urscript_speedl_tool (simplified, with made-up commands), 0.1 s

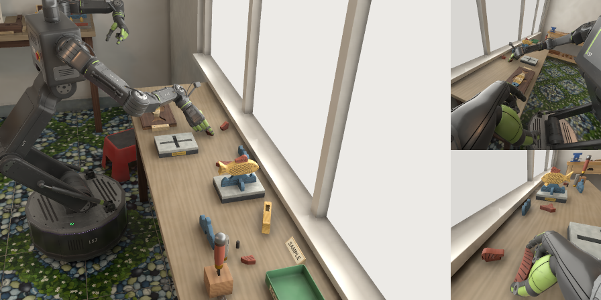R -31 1085 1893, 57 80 19, 34 -1 -94, 50, tips 16 3 125, 15 93 126, 6 44 73, -10 40 65, -21 40 59. L -554 856 2378, -41 70 -58, -81 1 58, 43, tips 15 -7 124, 15 -87 125, 6 -43 74, -10 -40 66, -21 -39 59. Base. Camera 1105, 2 54 84, 100 -4 0

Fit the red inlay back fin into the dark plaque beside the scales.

right: speedl(in_tool([0.048, -0.023, -0.092, 0.20, 0.00, -0.28]), a=5)
right: rq_move(165)
right: set_thumb([0.000, 0.000, 0.000])
right: set_index([0.000, 0.000, 0.000])
right: set_middle([0.000, 0.001, -0.011])
right: set_ring([0.000, 0.000, -0.010])
right: set_little([0.006, 0.000, -0.014])
left: speedl(in_tool([0.000, 0.000, 0.000, 0.00, 0.00, 0.00]), a=5)
left: rq_move(141)
left: set_thumb([0.000, 0.000, 0.000])
left: set_index([0.000, 0.000, 0.000])
left: set_middle([0.000, 0.000, 0.000])
left: set_ring([0.000, 0.000, 0.000])
left: set_little([0.000, 0.000, 0.000])
set_base([0.000, 0.000, 0.00])
